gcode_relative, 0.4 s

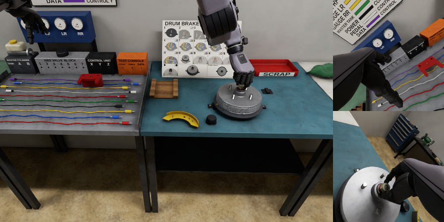R 228 -533 123, 0 0 -100, -89 -46 0, 9, tips 15 29 124, 22 62 125, 5 44 71, -11 40 64, -27 38 58. L 335 328 300, 0 0 -100, -100 0 0, 96, tips 15 12 123, 26 -105 124, 5 -106 125, -16 -106 122, -40 -102 103. Base. Camera -588 -223 635, 78 1 -63, 1 -100 -1

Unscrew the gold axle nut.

T1 G91 G1 X-0.6 Y-2.7 Z0.6 A0.0 B0.0 C44.9 S0.0
T1 M100 (thumb) -0.3 1.9 0.2
T1 M100 (index) -0.1 -1.0 0.2
T1 M100 (middle) 0.0 0.1 -3.9
T1 M100 (ring) -0.1 -0.2 -3.6
T1 M100 (little) 0.0 0.0 -2.6
